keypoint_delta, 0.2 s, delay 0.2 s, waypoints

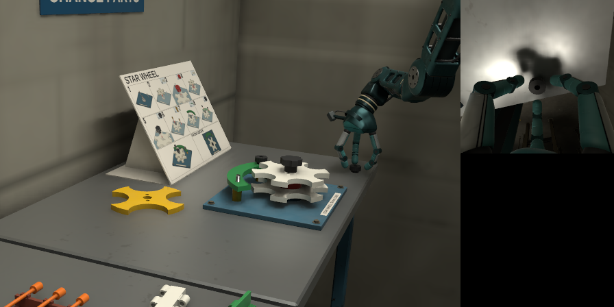R 381 457 1654, 0 100 -1, 92 0 38, 52, tips 0 -34 152, 30 17 152, -30 17 152. Base. Camera 485, 1 26 97, 100 -5 0

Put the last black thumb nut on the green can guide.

R500511500496501499504501502t500500500i501500500m500500500 B500500500
